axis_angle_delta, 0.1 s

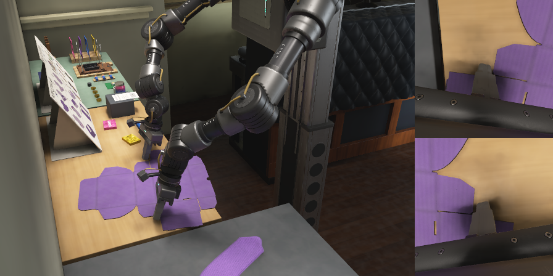R 513 -123 795, 28 -2 -96, 13 -99 6, 0. L 576 241 795, 35 2 -94, -23 -97 -11, 0. Base. Camera 832 1291 1650, -33 -81 -48, -92 38 -1

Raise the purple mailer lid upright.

right position: -0.6 0.1 0.0; rotation: 0.91 0.36 -0.20 0.6
left position: -1.9 -0.7 -0.1; rotation: 0.04 1.00 0.03 1.0
base: 0.0 0.0 0.0
